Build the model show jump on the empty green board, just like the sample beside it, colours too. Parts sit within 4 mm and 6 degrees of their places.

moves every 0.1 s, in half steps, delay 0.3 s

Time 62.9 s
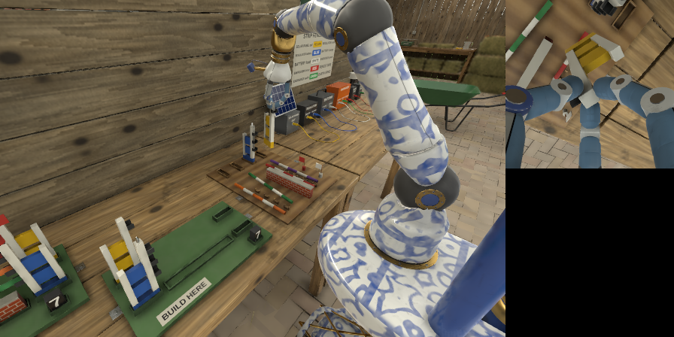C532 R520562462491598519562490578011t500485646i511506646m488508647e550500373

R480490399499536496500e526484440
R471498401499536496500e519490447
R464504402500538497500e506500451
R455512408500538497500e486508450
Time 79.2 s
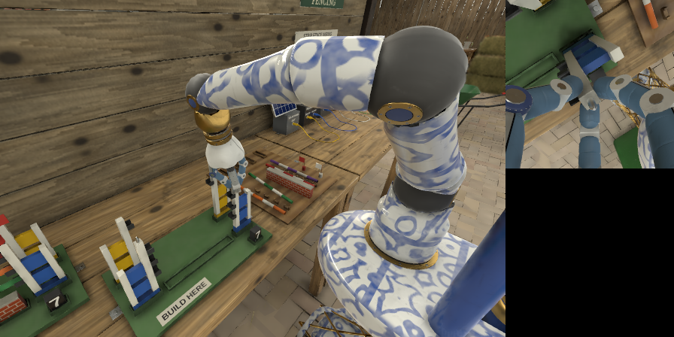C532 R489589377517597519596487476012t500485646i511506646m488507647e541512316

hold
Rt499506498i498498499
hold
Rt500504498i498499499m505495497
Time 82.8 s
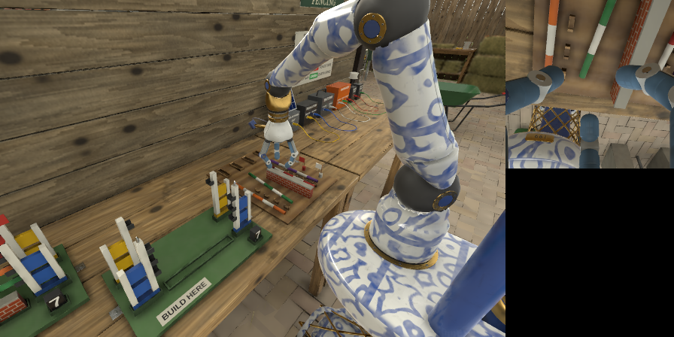C532 R524599422505600504585493552049t500467647i529516646m472516647e550497355

R535546538497482503500
R519540518
R507524504
hold
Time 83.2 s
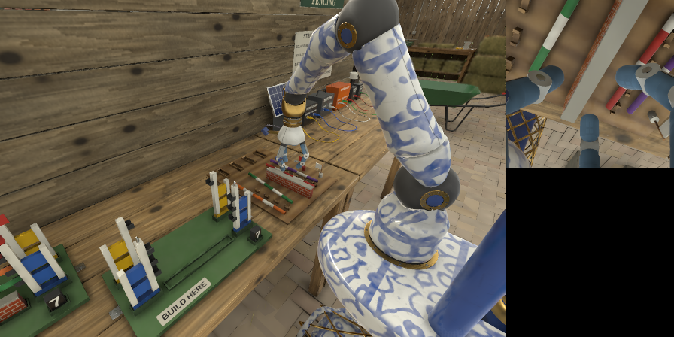C532 R535609435501600500570500571049t500467647i529516646m472516647e548500370

hold
hold
hold
R497514500500498500500
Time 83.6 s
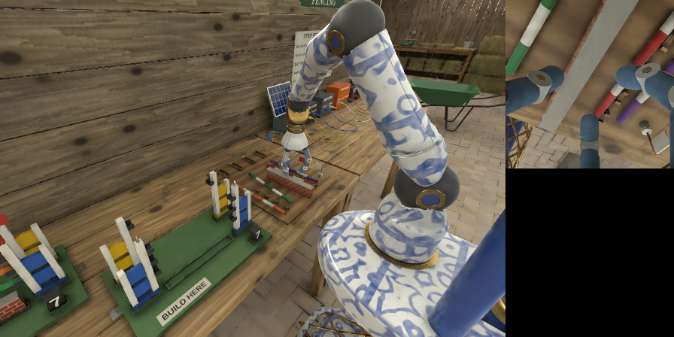C532 R538615438501600499568500573049t500467647i529516646m472516647e547503374

R493528498501496501500
R493538498
R497542500500498500500e478520515
R499540499e480520513
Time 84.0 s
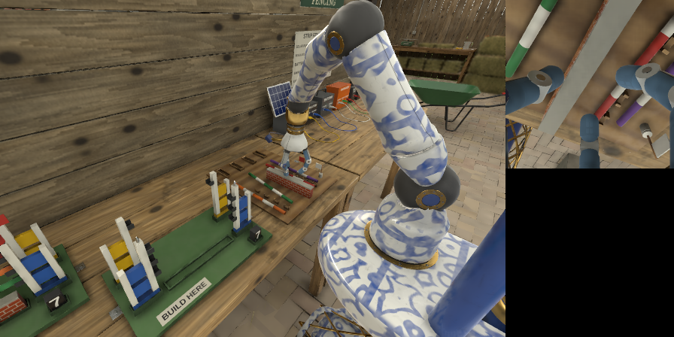C532 R537617438501600500568500574049t500467647i529516646m472516647e546503375

R499532499
R500518500
hold
hold
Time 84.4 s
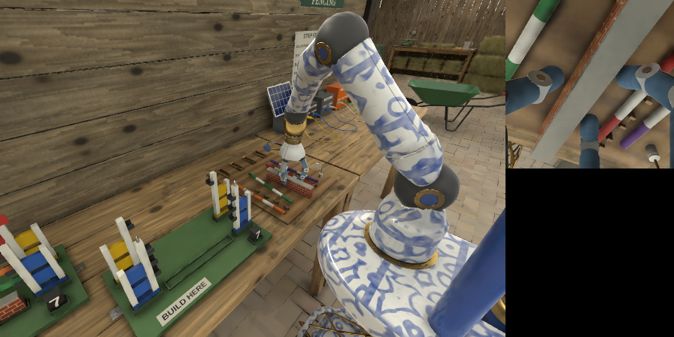C532 R536626437501600500567500575049t500467647i529516646m472516647e542507378

hold
Rt500503502i497499501m503498501
Rt500504501
Rt500504501m503498500
Rt500504501i497498500m505498499
Rt500504501i496498500m505498499
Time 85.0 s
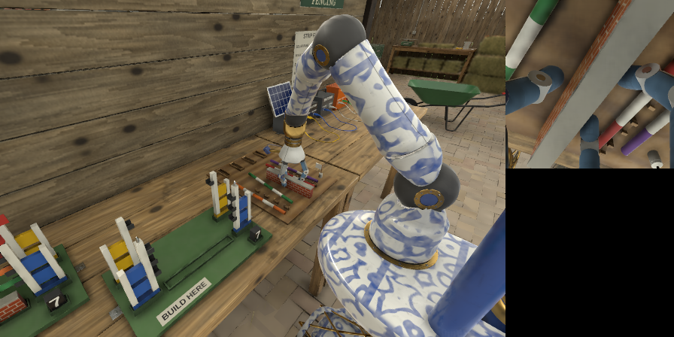C532 R536627437500600500567500575049t500468647i528516647m472516647e541508379

Rt500504501i496498500m504498500
Rt500504501i496498500m504498500
Rt500505500i496497499m504498499
Rt500506499i496497499m503498499
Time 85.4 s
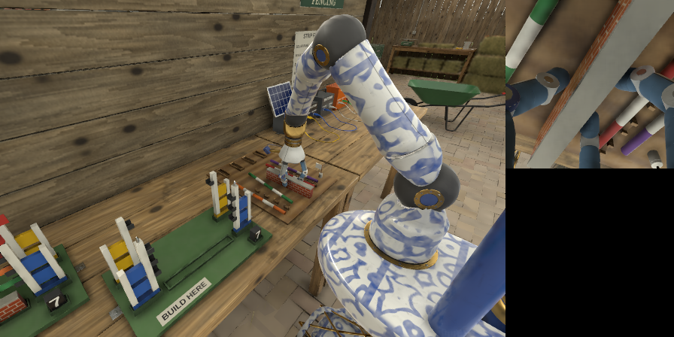C532 R536627437500600500567500575039t500473649i525514647m477514647e541508379

Rt500507499
Rt500507499i497498500m502498500
Ri496497500m503497500
R500496500m503495500
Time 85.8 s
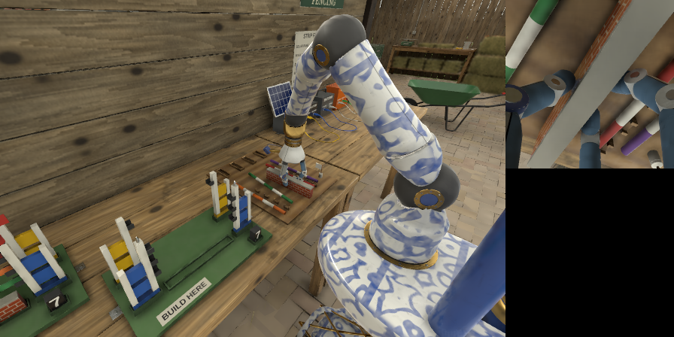C532 R536627437500600500567500575029t500478649i520512647m481512647e541508379

R500482500i496494498m503494498
R499462496i498493498m503493498
R492440483501498501500i499493498m501494498
R483424467500494500500
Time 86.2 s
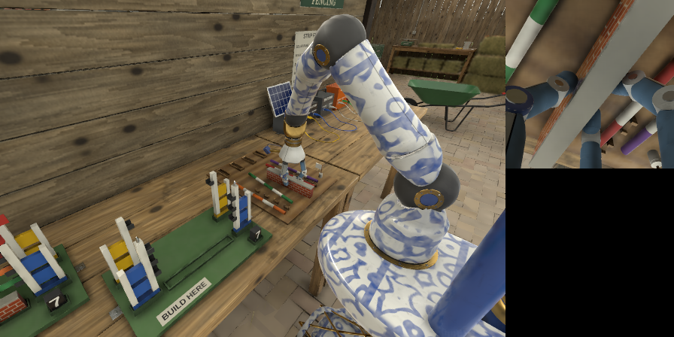C532 R536627437500600500567500575027t500480650i518512648m482512648e542508379

R472418452500486500500
R465420442500480500500
R461424438499472499500
R459428435499468499500
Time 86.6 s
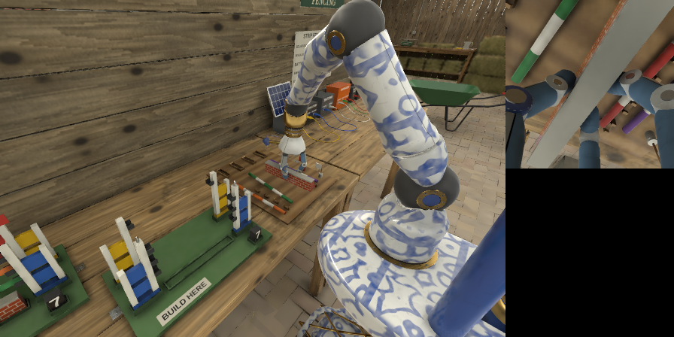C532 R534615434500600500565500576026t500478651i518510647m482510647e547502371

R454432433500466500500
R452434430500466500500
R449438430499466499500
R446440430497466500500
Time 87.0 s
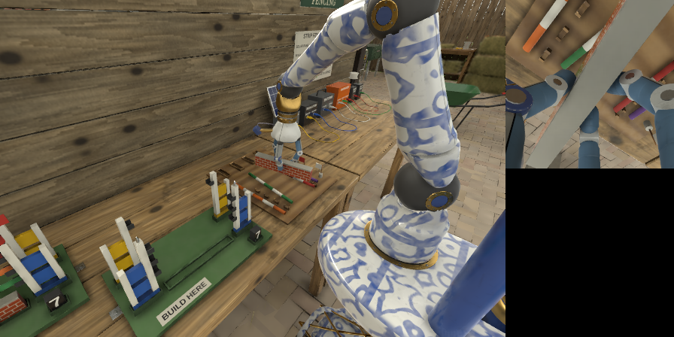C532 R527600422500600501551500586026t500478651i518510647m482510647e559493359

R445444429497466500500
R443448427500466500500
R439454426500466500500
R439462423499466501500
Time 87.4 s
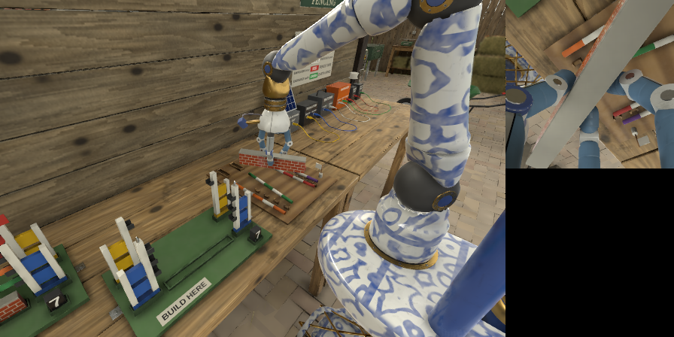C532 R514584406500600501524499597026t500478651i518510647m482510647e569490355

R436472420499466501500
R435482418497466500500e466508472
R438500418497466500500
R441520416500466500500
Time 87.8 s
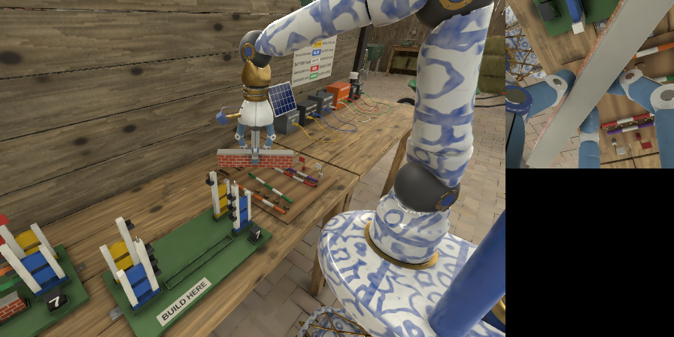C532 R501574390500600501499499600026t500478651i518510647m482510647e570489352

R451540420500466500500
R460558425499466501500
R468572434500466503500
R475582441500466503500
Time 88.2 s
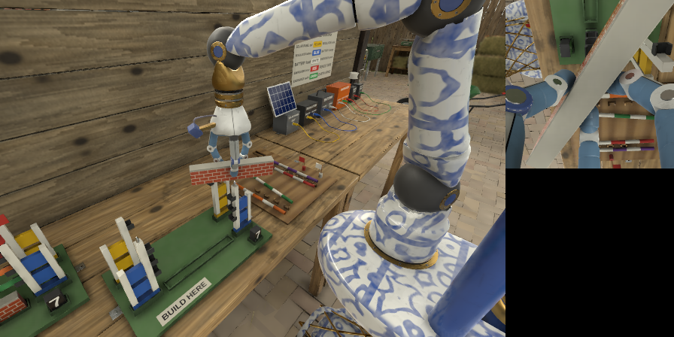C532 R487574372500600501473499596026t500478651i518510647m482510647e562492346

R482590448499466501500
R483594458499468501500
R481598471499470501500
R475596482499474501500
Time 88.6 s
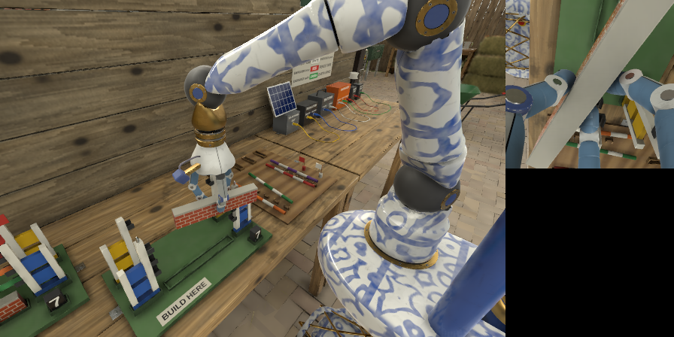C532 R480587359500600501452499588026t500478651i518510647m482510647e553496341

R467582503499482501500
R460562521500490503500e448542500
R464540528
R474520525
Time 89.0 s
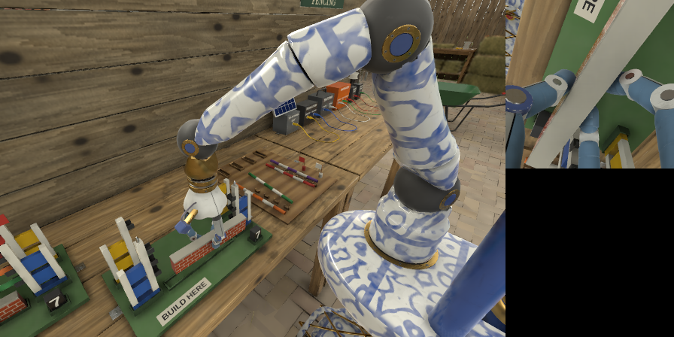C532 R475610350500600500431500572026t500478651i518510647m482510647e542503338

R488508517
R496502507500500500500
hold
R501498501
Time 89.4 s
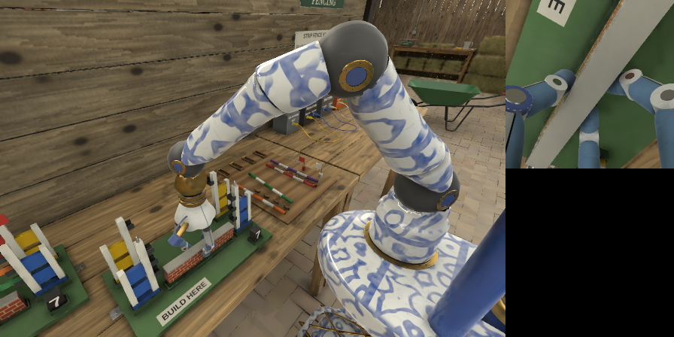C532 R467620355499600500428499569026t500478651i518510647m482510647e532511338

hold
hold
hold
hold
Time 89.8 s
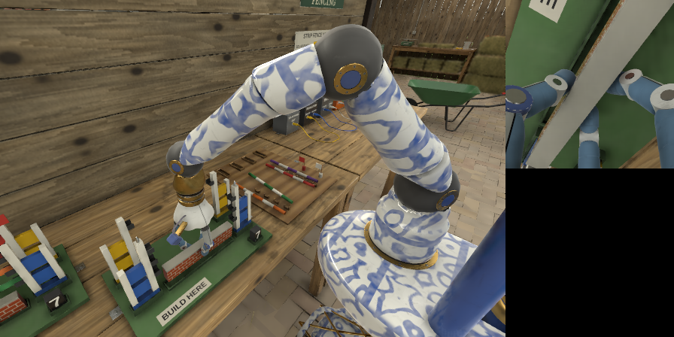C532 R466621355499600500428499569026t500478651i518510647m482510647e532511339

hold
R500502500496500496500
R497506500493500490500
R496510501493500490500
R497510500493500490500
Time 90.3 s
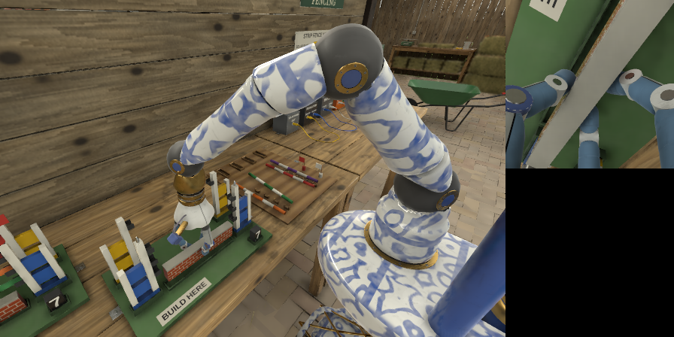C532 R467621356499600500428499569026t500478651i518510647m482510647e532511339

R499506501495500494500
hold
hold
hold
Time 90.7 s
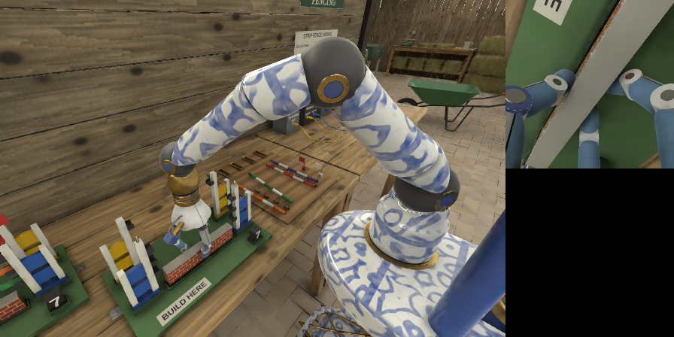C532 R466623355507600495428509569026t500478651i518510647m482510647e528515341

R499500499
R499502499
R500504500
R500506500
R500506500
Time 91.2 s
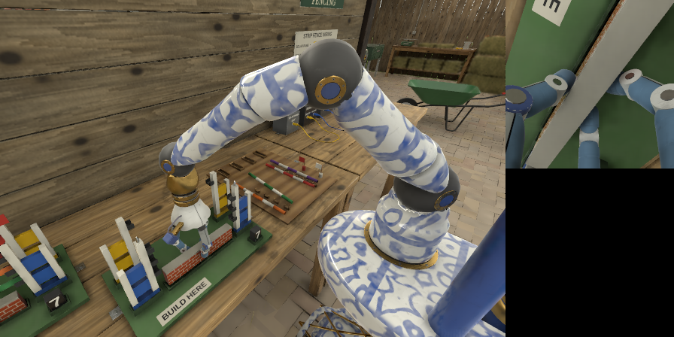C532 R466623355507600494428509569026t500478651i518510647m482510647e527516342

R500508500
R500508500
R500508500
R500506500
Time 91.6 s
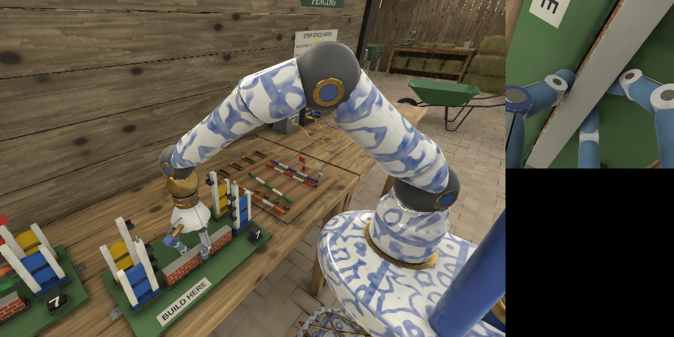C532 R466625355507600494428509569026t500478651i518510647m482510647e526516342

hold
hold
R503500500t500505498i500501500m500501500
Rt500502500m500501500
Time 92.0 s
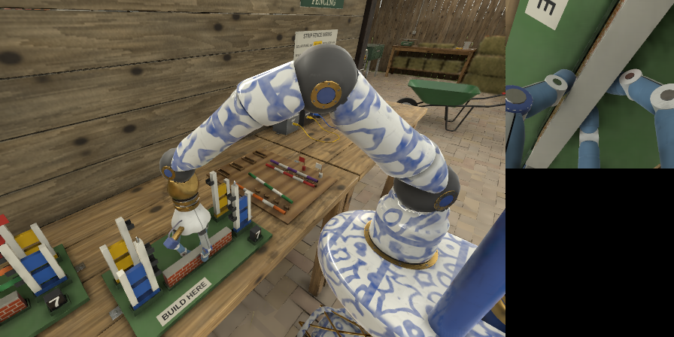C532 R466626355507600494428509569026t500478651i518510647m482510647e526517342

Rt500499500
Rt500498500i501499500m499499500
Rt500497500i502500500m498500500
Ri503500500m497500500
R500500500t500495499i506502500m494502500
Rt500492497i509505500m490505500
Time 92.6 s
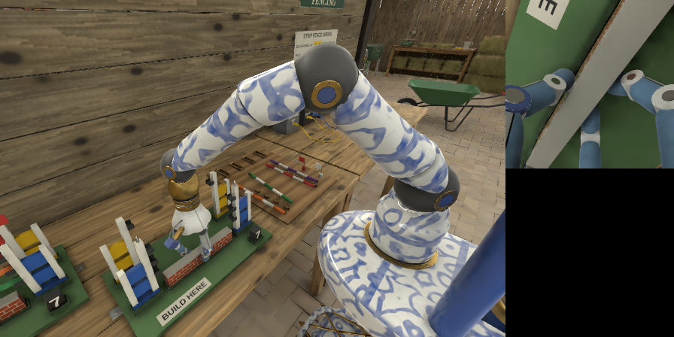C532 R466626355507600494428509569029t500476651i519511647m482511647e526517342

Rt500489497i513508500m487508500
Rt500492497i510506500
Ri505503500m495503500
Rt500500499i500500499m500500499
R500498500m502499500
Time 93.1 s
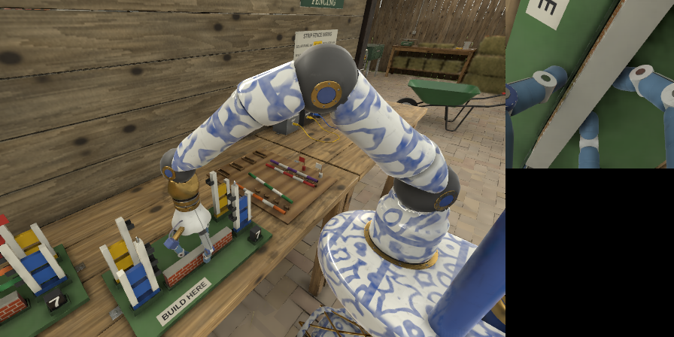C532 R466626355507600494428509569047t500468648i527515647m473515647e526517342

R500486500m502499500
R500474500i499500500
R500468500
R500468500
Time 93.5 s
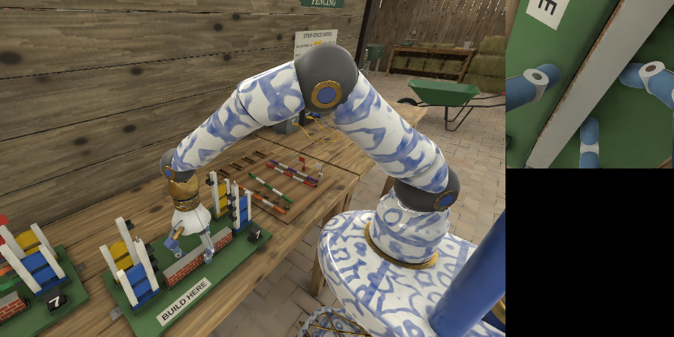C532 R466626355507600494428509569055t500465647i531517646m469518647e526517342

R501480501
hold
hold
hold
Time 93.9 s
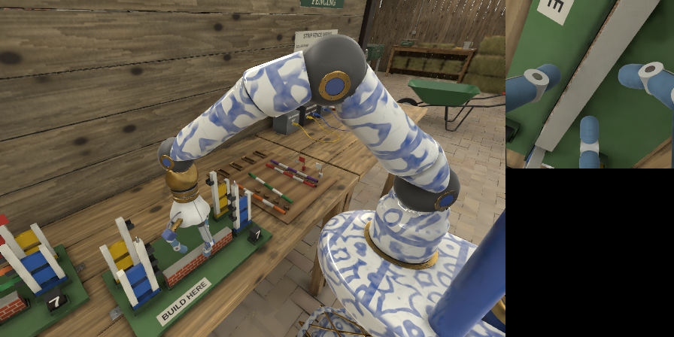C532 R466620355507600494428509569054t500465647i530518646m470517647e528514342

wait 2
Rt500498501i502501501m498501501
Rt500487503i512507503m488507503
Rt500469503i526515503m475515503
Rt500464500i534519500m469518500
Rt500468497i530517497m470518497
hold
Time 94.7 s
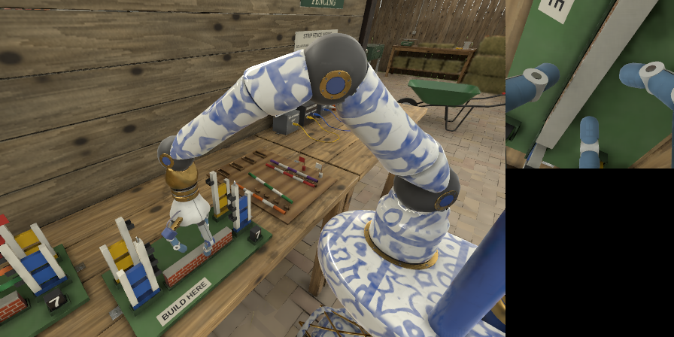C532 R466619355507600494428509569061t500461648i533519648m467519648e528514342

Rt500490498
hold
hold
hold
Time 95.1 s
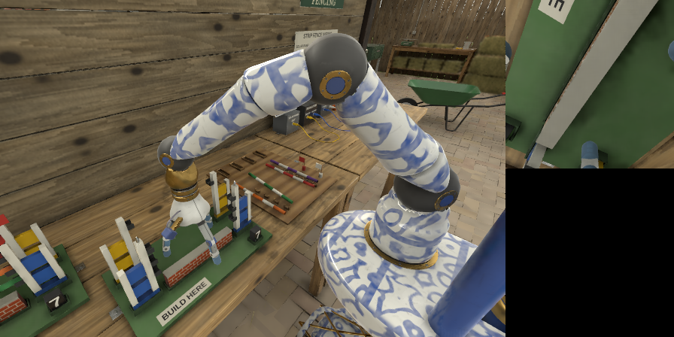C532 R466619355507600494428509569141t500422648i568539648m432539648e528514342

R501480501t500509500i495498500m505497500
R504456504t500512500i490495500m509494500
R508432509t500511500i490494500m509494500
R511414515t500508499i491495499m508495499
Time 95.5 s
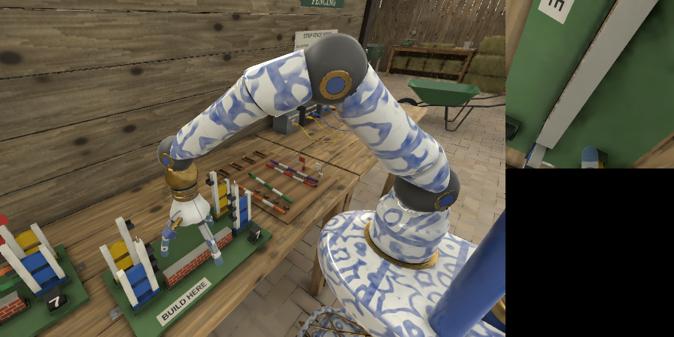C532 R466619355507600494428509569142t500418647i571541647m429541647e528514342

R518406522t500506499i491494499m509495499
R523404528501504499500t500505500i490494500m509495500
R527408532501512499500t500505500i489494500m510495500
R530416538501522499500t500507500i489494500m510494500
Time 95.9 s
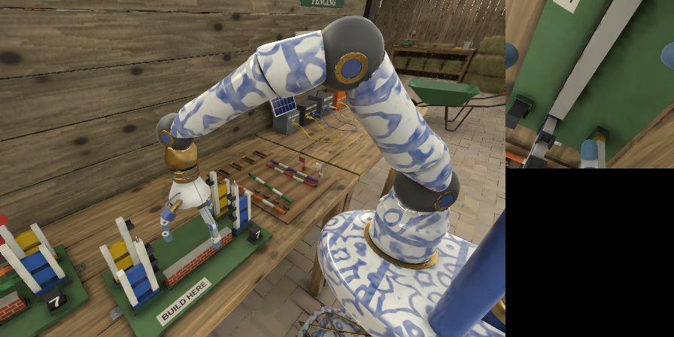C532 R467606357507600494428509569122t500431647i560534647m440535647e534508343

R532430541503530497500t500508500i489494500m510494500
R532440541503534497500t500508500i489494498m510494500
R532450544504534499500t500508500i489494494m510494497e530482502
R536458551504534499500t500508500i490494491m510494493
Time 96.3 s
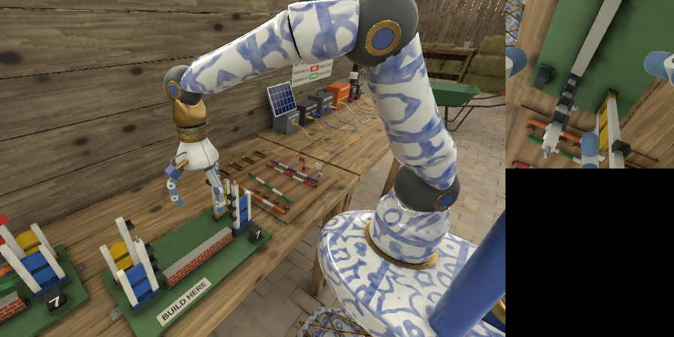C532 R473586364506600494434508575099t500438647i547527646m451528647e544500346

R541466552504536499500t500509500i489493488m510494489
R542474557504536499500t500510498i490494492m511494489
R542484560503534500500t500512493i491495495m510494492
R542494562503534500500t500512489i493496498m510495496
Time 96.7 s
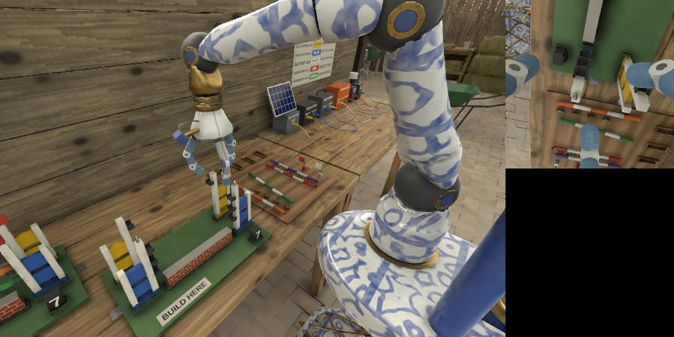C532 R480575372505600495453507588076t500447647i535521643m462522645e552496348

R543504564504536499500t500512488
R542512562504536499500t500510492
R540518561503534500500t500508496m502499500
R539524559503534500500t500506499
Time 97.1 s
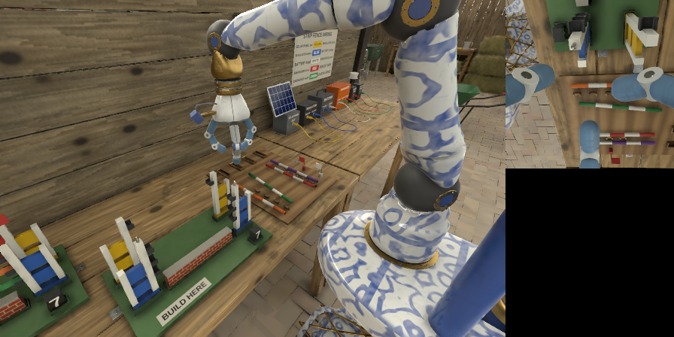C532 R490571386504600496481505598045t500462640i523513633m476514633e558493351

R538532558503536500500t500505500
R535536555503536500500t500494502i497498499m503498499
R535538555503534500500t500502500i499500500m500499500
R533542554503534500500
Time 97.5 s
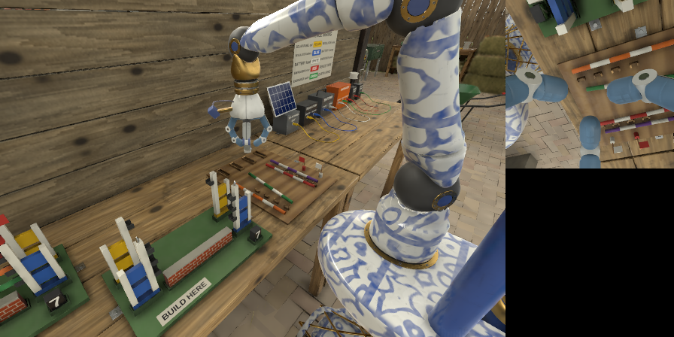C532 R500574399503600497508503600033t500473632i520512633m480512633e560492354

R531546551503536500500m499501500e474512508
R529550549503534500500m499501500
R527552546504534502500i501500500
R527554546503534503500
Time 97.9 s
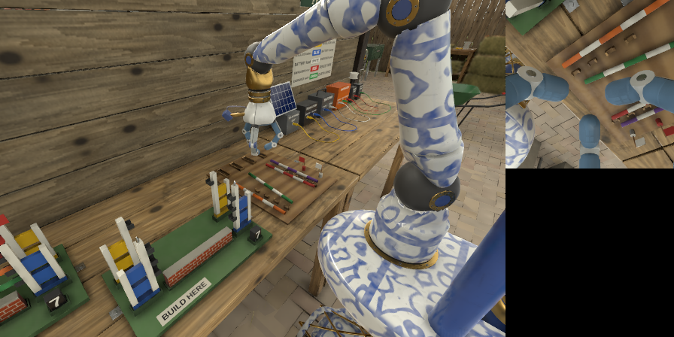C532 R507583411502600498535501594030t500475633i519511632m481511632e558493357

R524556543501534501500
R521560540501534501500
R521570540501534501500
R523578539501528501500
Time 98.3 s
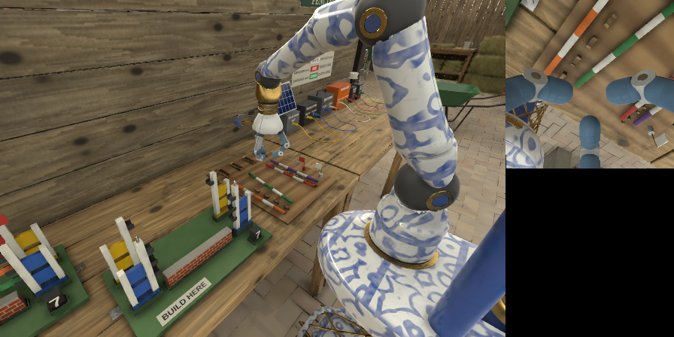C532 R514595422501600499558500581030t500477633i520511632m480512632e551497360

R519584535503518500500
R515582527
R509568516501502501500
R504548507
